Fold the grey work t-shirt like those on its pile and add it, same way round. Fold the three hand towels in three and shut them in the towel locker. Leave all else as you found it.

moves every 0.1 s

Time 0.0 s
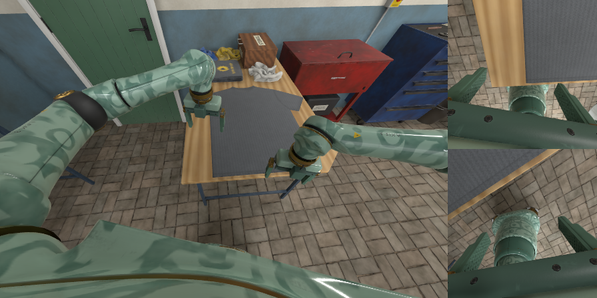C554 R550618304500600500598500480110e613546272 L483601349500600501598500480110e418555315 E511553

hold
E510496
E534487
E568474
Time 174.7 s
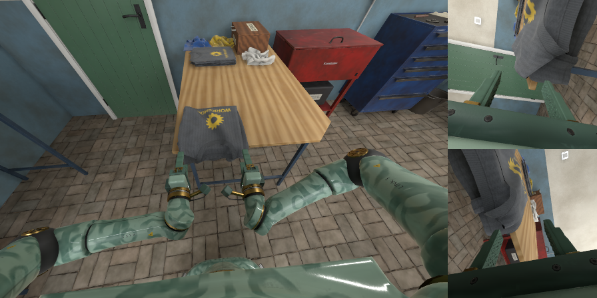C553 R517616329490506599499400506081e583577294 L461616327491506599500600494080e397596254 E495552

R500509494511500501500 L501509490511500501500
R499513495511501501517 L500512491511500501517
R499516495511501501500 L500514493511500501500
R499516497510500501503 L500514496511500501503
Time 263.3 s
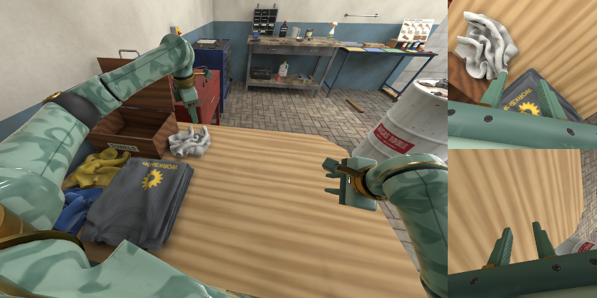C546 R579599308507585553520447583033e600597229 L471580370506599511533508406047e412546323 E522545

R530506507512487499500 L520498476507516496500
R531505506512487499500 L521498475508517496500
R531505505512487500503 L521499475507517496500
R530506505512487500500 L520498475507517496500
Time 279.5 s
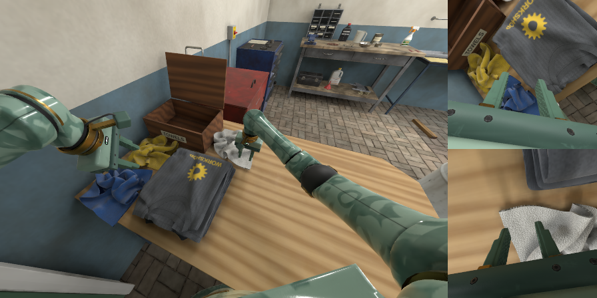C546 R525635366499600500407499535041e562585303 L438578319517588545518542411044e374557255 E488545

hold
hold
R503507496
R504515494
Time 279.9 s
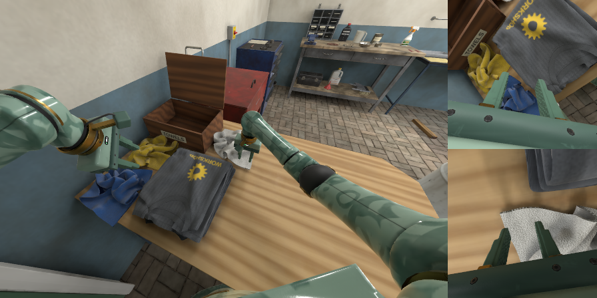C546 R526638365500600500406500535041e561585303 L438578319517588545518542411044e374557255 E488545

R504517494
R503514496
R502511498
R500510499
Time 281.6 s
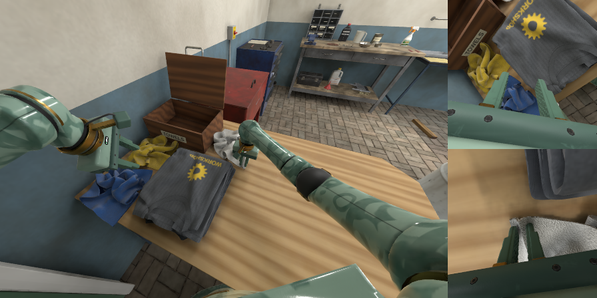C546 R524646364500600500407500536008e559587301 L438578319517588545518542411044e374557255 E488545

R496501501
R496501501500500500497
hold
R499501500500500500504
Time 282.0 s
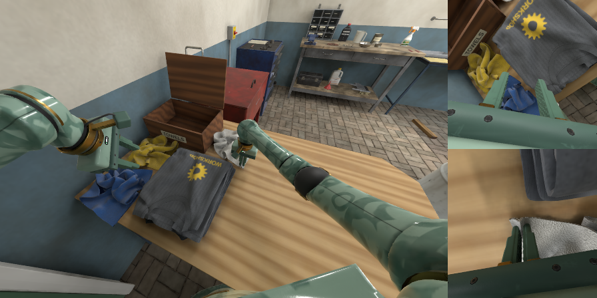C546 R523646365501600500407501536005e558587302 L438578319517588545518542411044e374557255 E488545

hold
R499501500500500501495
hold
R500501500500500500500
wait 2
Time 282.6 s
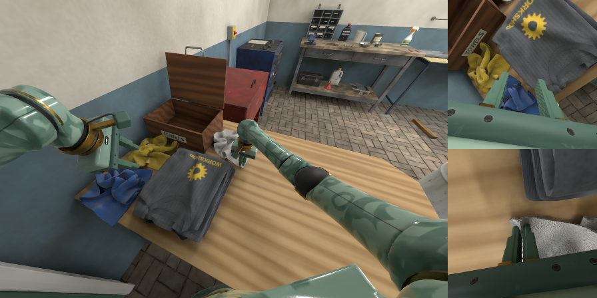C546 R523646365500600500407500536004e558587302 L438578319517588545518542411044e374557255 E488545

hold
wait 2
R503489501
R507477501
R511469501
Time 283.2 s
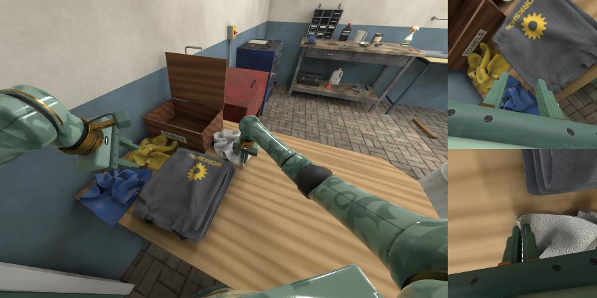C546 R525640365500600500407500536004e560586302 L438578319517588545518542411044e374557255 E488545

R512467499500499500500
R515466498502494499500e512498500
R517465498504489497500
R520464496505486496500
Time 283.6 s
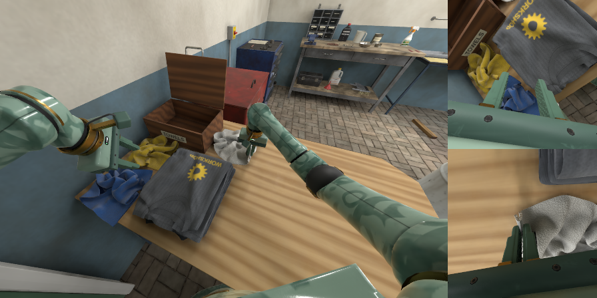C546 R531626365502600505403501526004e566586302 L437578319517588545518542411044e374557255 E488545

R523463494505485497500
R527462493505485497500
R529461492504486497500e538481502
R531459490504485496500e547471502
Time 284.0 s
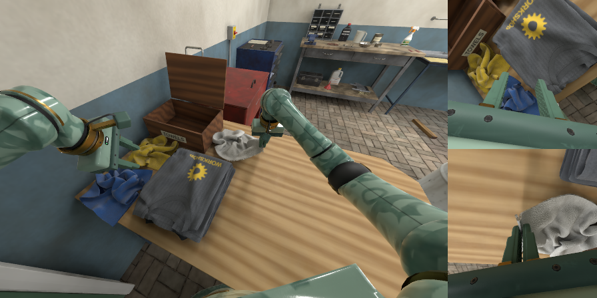C546 R542609362505599514400504505004e579581302 L438578319517588545518542411044e374557255 E488545

R531462489504486496500e545470499
R520476492502491498500
R508490496
hold
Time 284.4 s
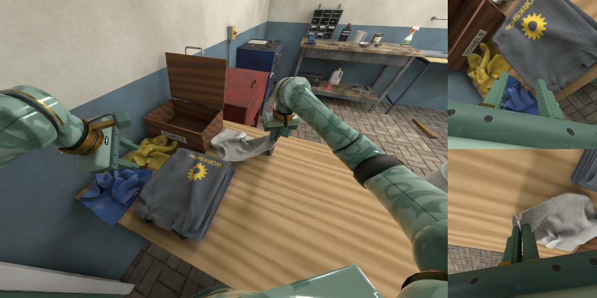C546 R549601359506598517400507495004e591573301 L437578319517588545518542411044e374557255 E488545

hold
hold
hold
R500499500
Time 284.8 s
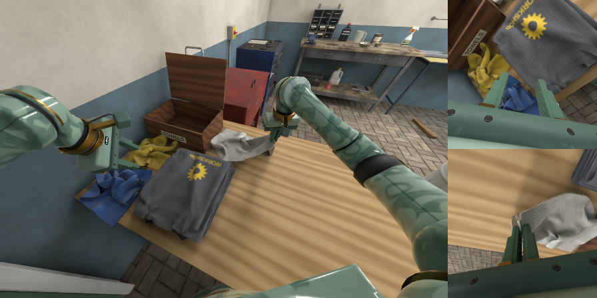C546 R549601359506598517400507495004e591573301 L438578319517588545518542411044e374557255 E488545

hold
hold
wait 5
R492485500504493500500
R483471500508487499500e501484507
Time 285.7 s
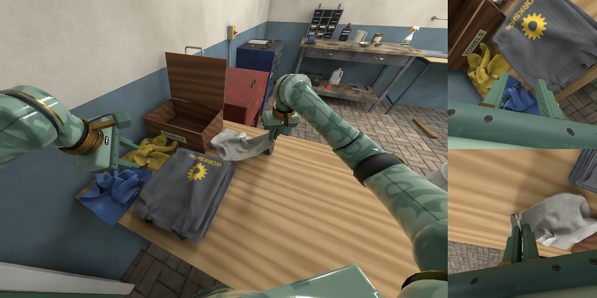C546 R547597360504598521401507489004e591573301 L437578319517588545518542411044e373557255 E488545

R479464500509484498500e500480510
R480464500508484499500e496484510
R480465501508484499500e494486509
R480464501508485499500e495481509
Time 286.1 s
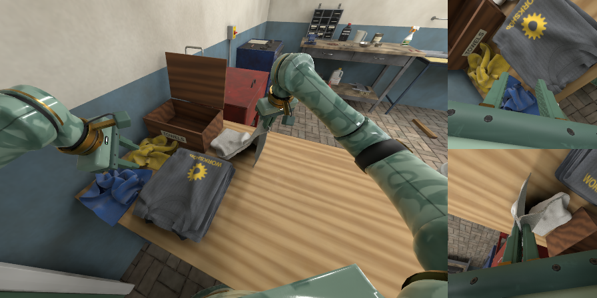C546 R538582360500594533406512468004e590565306 L438578319517588545518542411044e374557255 E488545

R479464500509485499500e494482509
R478464499509484499500
R478465500508484500500
R481466500508486500500
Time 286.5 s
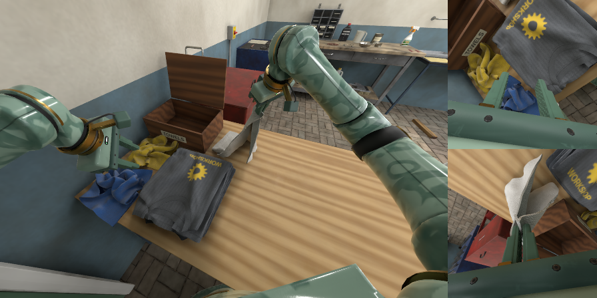C546 R528566361492590544416518449004e587558309 L438578319517588545518542411044e374557255 E488545

R488478500505491500500
hold
R500499500501499500500
hold
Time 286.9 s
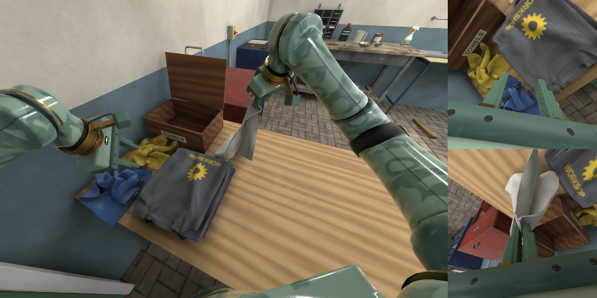C546 R526563361490588546419520445004e585556311 L438578319517588545518542411044e374557255 E488545

hold
hold
R500500499 B498499495
B495496484
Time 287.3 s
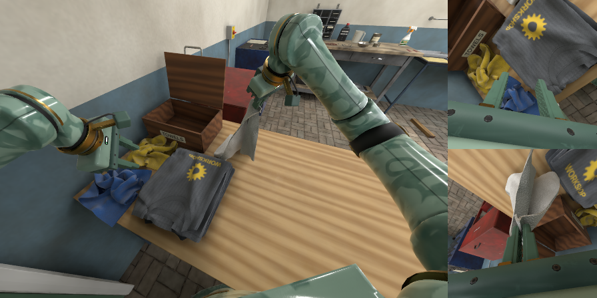C546 R527563361491588546419520445004e584556311 L438578319517588545518542411044e374557254 E488545

B491492470
B488488458
B484486446
B480484436
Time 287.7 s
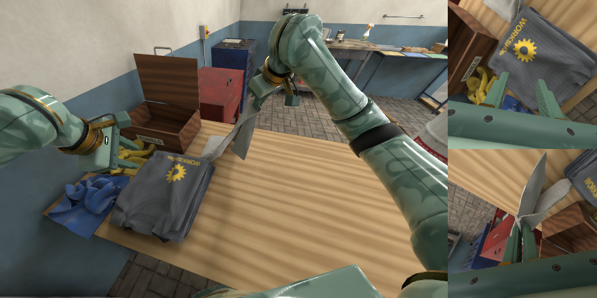C546 R527563361490588546419520445004e581556313 L438578319517588545518542411044e372557252 E488545

B478482430
B477481426
B477481424
B477481425
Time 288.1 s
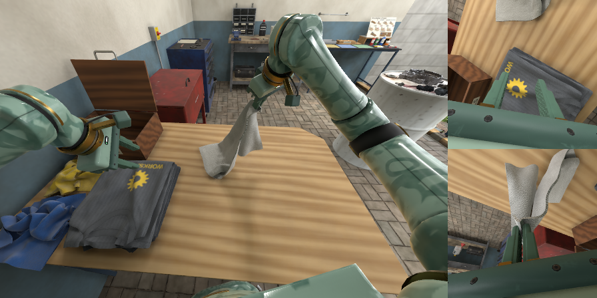C546 R526563361490588546419520445004e580557314 L437578319517588545518542411044e371557252 E488545

B478481428
R500498498500501500500 B480483435
B482485443
B486488454
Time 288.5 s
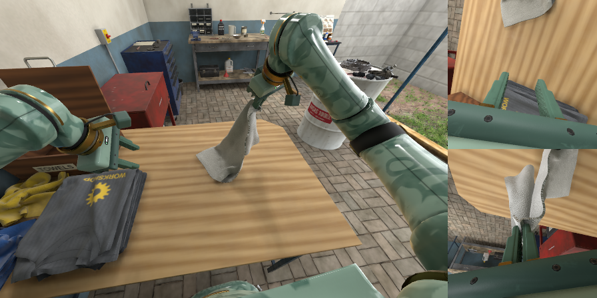C546 R526563361490588546418519445004e582556313 L437578319516588545518542411044e372557253 E488545

R498500500 B491492467
B494495480
hold
hold
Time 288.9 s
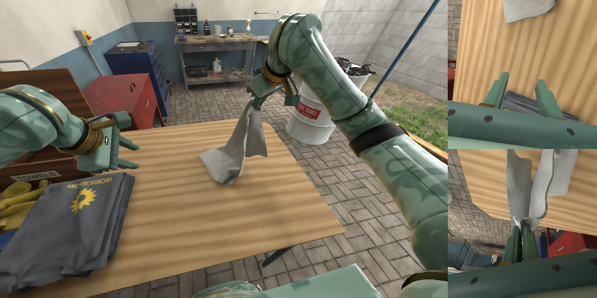C546 R526563361490588546419520445004e584556311 L437578319516588545518542411044e373557255 E488545

hold
hold
hold
hold
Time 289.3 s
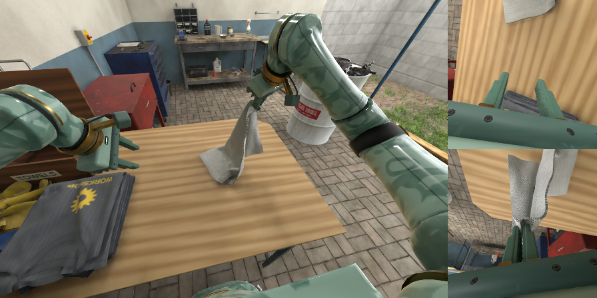C546 R526563361490588546419520445004e584556311 L437578319517588545518542411044e373557255 E488545

hold
hold
E509498
E528493
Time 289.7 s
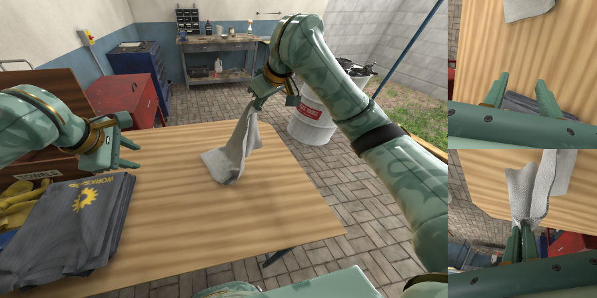C546 R529563360491588546418520447004e586556309 L439578320517588545516542411044e374557257 E489545

E546488
E549487
E534491
hold
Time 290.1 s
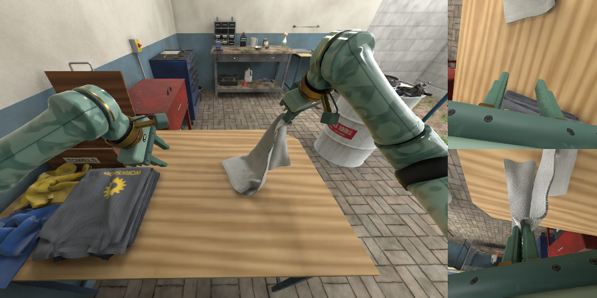C543 R552564352500588547409520462004e599557292 L456579328525588541500542409044e381558278 E499542

hold
hold
hold
hold
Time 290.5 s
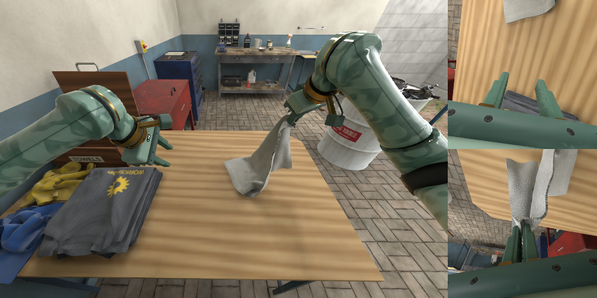C543 R553564352500588547409520464004e600558290 L458579329526588541499542409044e382558279 E500542

hold
R489486498505496496500
R478473497509492492500e495479508
R473466496511490491500e491473510
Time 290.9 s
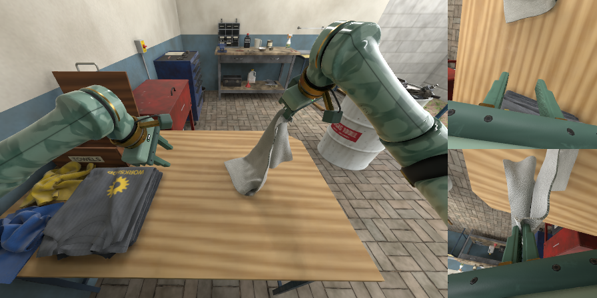C543 R548557351503584554414530459004e598553292 L458579329526588541499542409044e382558279 E500542

R474466496511489491500e491474509
R474468496511489491500e489474509
R474468496511489491500
R473467496511489491500
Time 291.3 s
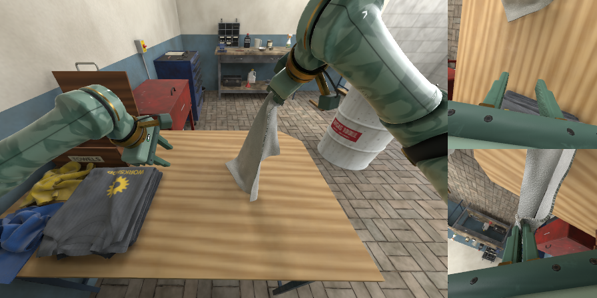C543 R536543350503574567426547452004e593542296 L458579329526588541499542409044e382558279 E500542

R473466496512490491500e484479507
R473466496512489490500e485475505
R475469495511490491500e484481505
R485481497506494495500
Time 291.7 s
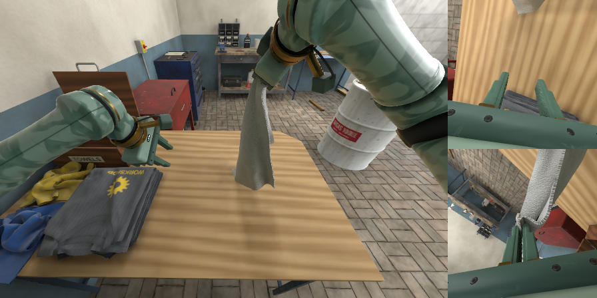C543 R525530349502562578441564451004e586533299 L458579329526588541499542409044e382558279 E500542

R495493499
R500498500501499500500
hold
hold
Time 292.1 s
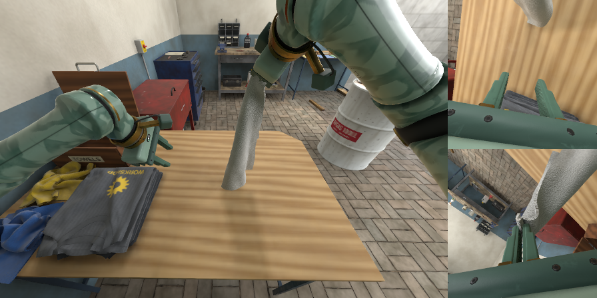C543 R525529349501561579441564451004e585533299 L458579329526588541499542409044e382558279 E500542

R500500499
hold
hold
hold
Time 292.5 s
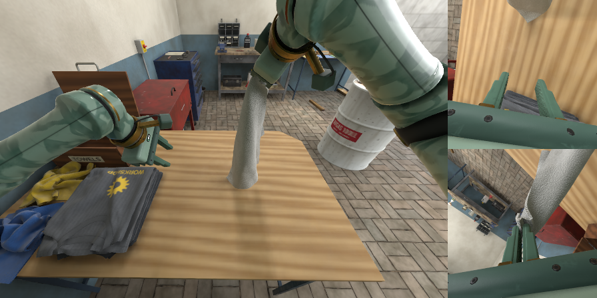C543 R525529349501562579441564451004e585533299 L458579329526588541499542409044e382558279 E500542

hold
hold
hold
hold
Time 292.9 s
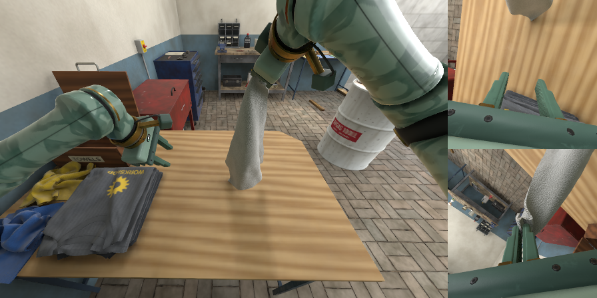C543 R525529349501562579441564451004e585533299 L458579329526588541499542409044e382558279 E500542

hold
hold
hold
hold
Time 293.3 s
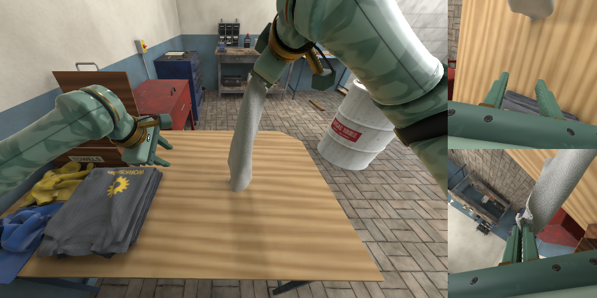C543 R525529349501562579441564451004e585533299 L458579329526588541499542409044e382558279 E500542

hold
hold
hold
hold
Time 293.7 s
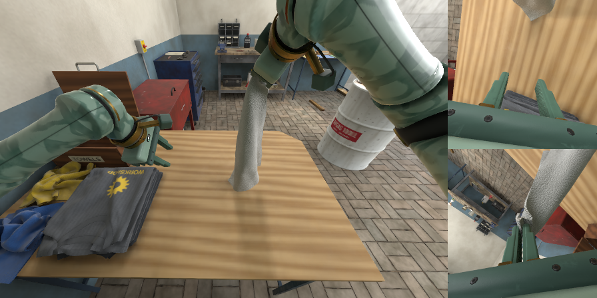C543 R525529349501562579441564451004e585533299 L458579329526588541499542409044e382558279 E500542

hold
hold
hold
hold
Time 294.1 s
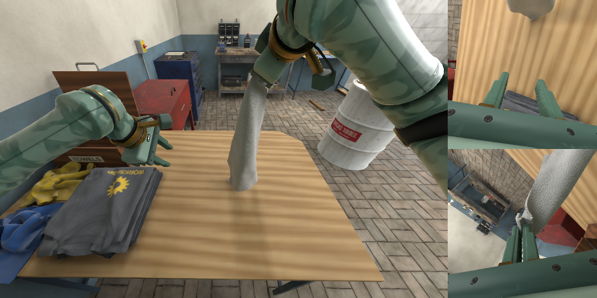C543 R525529349501562579441564451004e585533299 L458579329526588541499542409044e382558279 E500542

hold
hold
hold
hold
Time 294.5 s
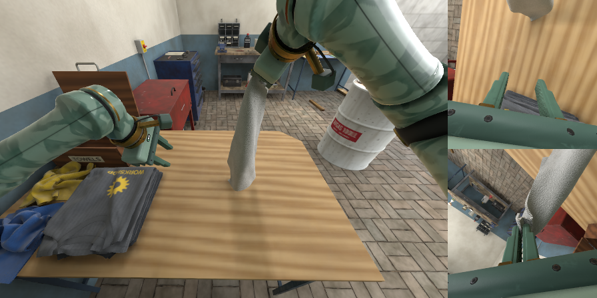C543 R525529349501562579441564451004e585533299 L458579329526588541499542409044e382558279 E500542

hold
hold
hold
hold
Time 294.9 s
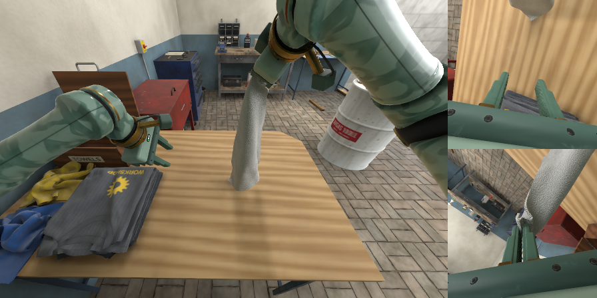C543 R525529349501562579441564451004e585533299 L458579329526588541499542409044e382558279 E500542

hold
hold
hold
hold
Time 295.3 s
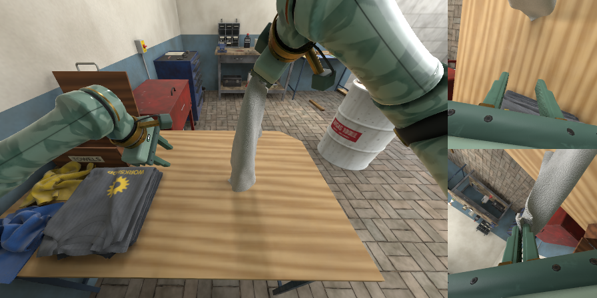C543 R525529349501562579441564451004e585533299 L458579329526588541499542409044e382558279 E500542

hold
hold
hold
hold
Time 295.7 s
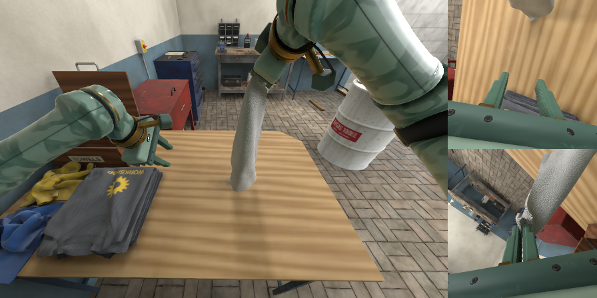C543 R525529349501562579441564451004e585533299 L458579329526588541499542409044e382558279 E500542

hold
hold
hold
hold
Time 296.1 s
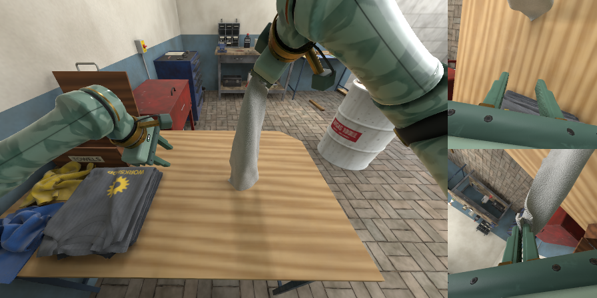C543 R525529349501562579441564451004e585533299 L458579329526588541499542409044e382558279 E500542

hold
hold
hold
hold
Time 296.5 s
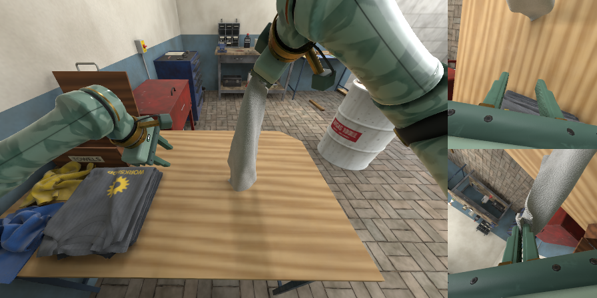C543 R525529349501562579441564451004e585533299 L458579329526588541499542409044e382558279 E500542

hold
hold
hold
hold
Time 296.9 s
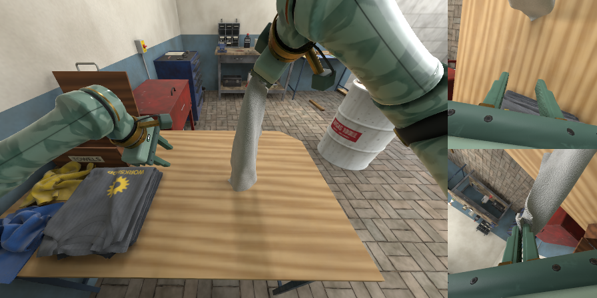C543 R525529349501562579441564451004e585533299 L458579329526588541499542409044e382558279 E500542

hold
hold
hold
hold
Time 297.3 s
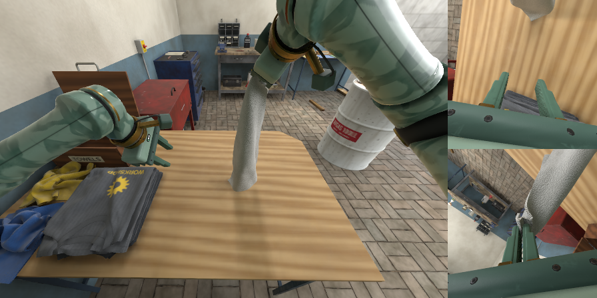C543 R525529349501562579441564451004e585533299 L458579329526588541499542409044e382558279 E500542

hold
hold
hold
hold
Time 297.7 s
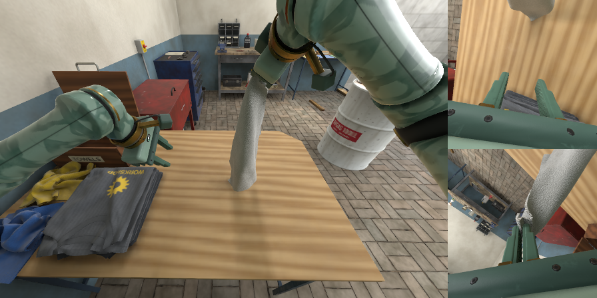C543 R525529349501562579441564451004e585533299 L458579329526588541499542409044e382558279 E500542

hold
hold
hold
hold
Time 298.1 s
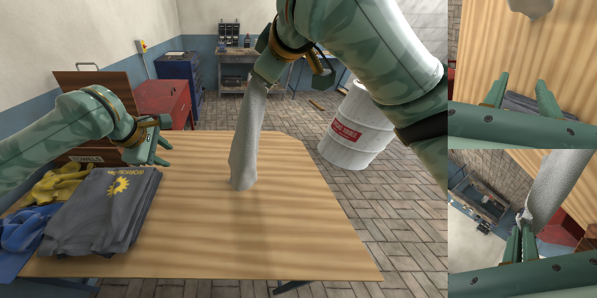C543 R525529349501562579441564451004e585533299 L458579329526588541499542409044e382558279 E500542

hold
hold
hold
hold
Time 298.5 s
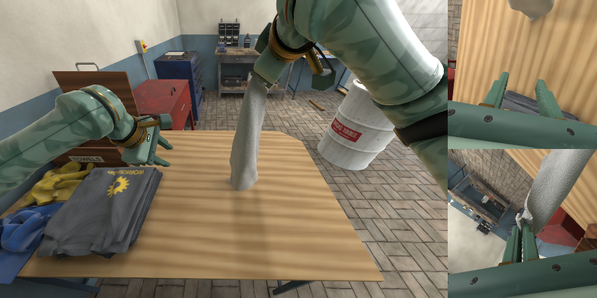C543 R525529349501562579441564451004e585533299 L458579329526588541499542409044e382558279 E500542

hold
hold
hold
hold
